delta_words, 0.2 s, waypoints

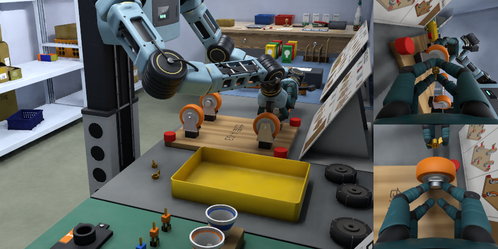R 275 398 1194, 25 77 59, 92 -1 -39, 19, tips 18 -18 131, 19 18 131, -19 10 131, -19 -10 131. L 325 384 1306, -39 11 -91, -17 -98 -5, 0, tips 19 4 130, 19 -5 129, -19 -7 130, -19 7 130. Base. Camera 1316, 0 34 94, 100 1 0

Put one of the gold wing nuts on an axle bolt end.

R right 1 down 1 away 2 tipaway 0 close 1t500500500i500500499m500496500r500505500 L left 8 down 3 near 22 tipaway 0t499493496i500512494m500515493r500485492 B500500500
